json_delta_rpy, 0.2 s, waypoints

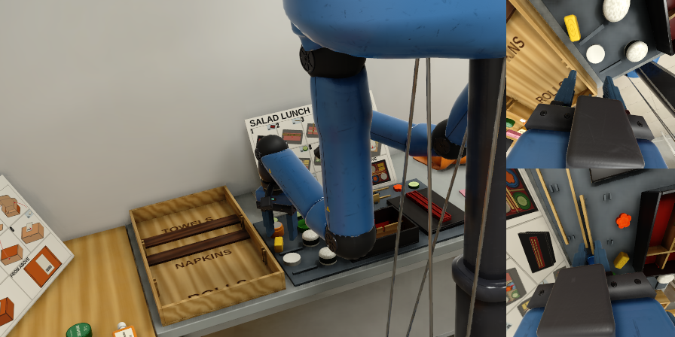R 540 -19 926, 0 -1 -100, -100 0 0, 17. L 370 259 960, 0 0 -100, -71 -70 0, 52. Base. Camera -873 639 1762, 87 -23 -43, -31 -94 -12

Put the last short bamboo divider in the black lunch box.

{"right": {"position": {"x": 0.2, "y": 0.0, "z": -14.3}, "rotation": {"roll": 0.0, "pitch": 0.0, "yaw": 0.1}}, "left": {"position": {"x": 0.1, "y": 0.0, "z": -0.1}}, "base": {"forward": 0.1, "left": 0.0, "turn_left": 0.0}}
